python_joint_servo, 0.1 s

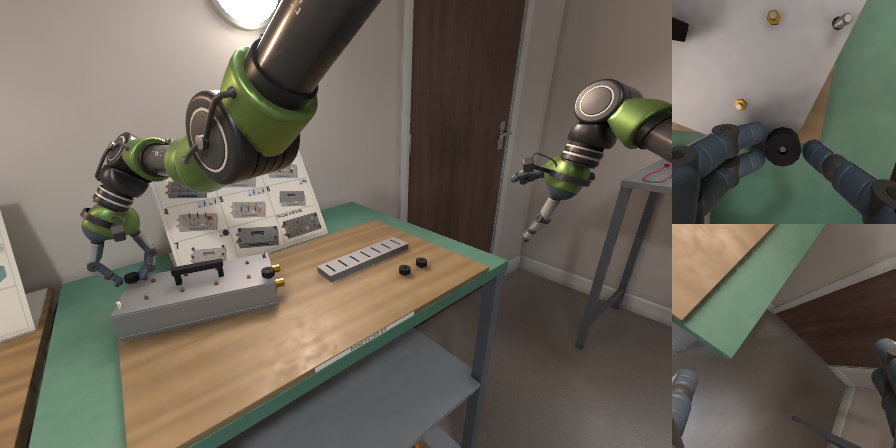R joints 5 -25 139 16 -108 25, 394 -220 146, 67 -7 -74, 62 -48 62, 126, tips 0 -75 146, 12 74 147, -12 74 147. L joints 29 44 43 -39 -78 -101, 615 596 85, 0 0 -100, -23 97 0, 27, tips 0 23 146, 12 -22 146, -12 -21 147. Torso joints 743. Base. Camera -70 411 404, 86 -34 -38, -39 -92 -6
right.servo_j([0.090, -0.428, 2.421, 0.281, -1.886, 0.436])
right.gripper.move(0.126)
right.move_thumb(0.000, -0.075, 0.146)
right.move_index(0.012, 0.074, 0.147)
right.move_middle(-0.012, 0.074, 0.147)
left.servo_j([0.507, 0.770, 0.759, -0.685, -1.362, -1.758])
left.gripper.move(0.027)
left.move_thumb(0.000, 0.023, 0.146)
left.move_index(0.012, -0.022, 0.146)
left.move_middle(-0.012, -0.021, 0.147)
torso.move(0.743)
base.move(0.000, 0.000, 0.000)

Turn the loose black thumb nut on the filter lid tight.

left.servo_j([0.509, 0.759, 0.783, -0.683, -1.371, -1.768])
left.move_thumb(0.000, 0.022, 0.146)
